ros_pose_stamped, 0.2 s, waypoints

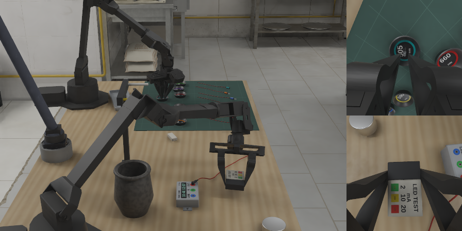R 512 -304 43, -16 -55 -82, -97 23 4, 49. L 390 411 20, -4 7 -100, 89 46 0, 13. Camera 226 -1339 720, 10 91 -41, 99 -12 -1
right_pose: {position: {x: 0.5123, y: -0.3035, z: 0.0426}, orientation: {x: 0.598, y: -0.743, z: 0.171, w: 0.247}}
right_gripper: {position: 0.0492}
left_pose: {position: {x: 0.3905, y: 0.4109, z: 0.0203}, orientation: {x: -0.518, y: -0.854, z: -0.019, w: 0.036}}
left_gripper: {position: 0.0130}

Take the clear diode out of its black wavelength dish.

right_pose: {position: {x: 0.5166, y: -0.3028, z: 0.0396}, orientation: {x: 0.600, y: -0.741, z: 0.178, w: 0.243}}
right_gripper: {position: 0.0392}
left_pose: {position: {x: 0.3903, y: 0.4110, z: 0.0203}, orientation: {x: -0.518, y: -0.855, z: -0.019, w: 0.037}}
